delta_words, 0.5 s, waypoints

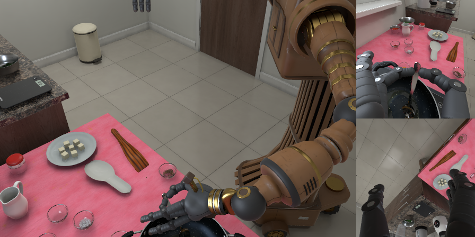R -130 393 1185, 0 100 0, -4 0 -100, 126, tips 0 -75 145, 23 74 147, 0 74 147, -23 74 147. L -45 687 513, -83 41 37, 40 1 91, 6, tips 0 14 129, 23 -86 141, 0 -9 131, -23 -85 142. Camera 921, -1 63 78, 100 1 0

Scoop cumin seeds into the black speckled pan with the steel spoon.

R right 1 tipaway 0 L right 1 up 1 close 6t500498499i500500499m500507495r500500500
